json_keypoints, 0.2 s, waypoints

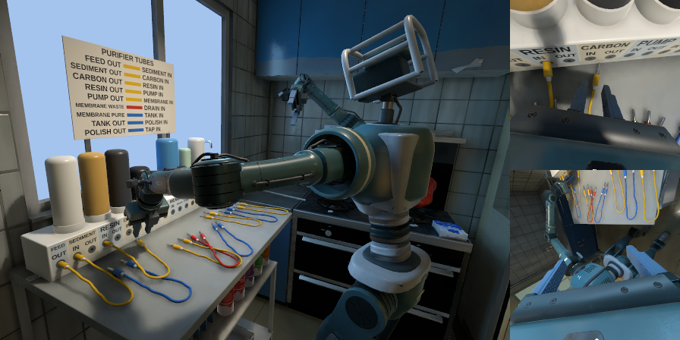R 451 -70 437, -32 65 -69, 35 -60 -72, 110. L 481 559 61, 50 5 -86, 9 -100 0, 26. Base. Camera -293 778 431, 74 -64 -22, -65 -76 4
{"right": {"points": [489.5, -147.8, 520.2, 428.3, -31.2, 484.4, 473.7, -108.7, 390.4]}, "left": {"points": [421.0, 553.6, 164.5, 483.2, 536.7, 60.8, 479.1, 582.3, 61.0]}, "base": [0.0, 0.0, 0.000]}

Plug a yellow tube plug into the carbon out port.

{"right": {"points": [489.5, -147.7, 520.2, 428.3, -31.1, 484.3, 473.7, -108.6, 390.4]}, "left": {"points": [419.9, 550.9, 162.4, 483.0, 533.2, 59.3, 479.4, 578.9, 59.4]}, "base": [0.2, 0.1, 0.000]}
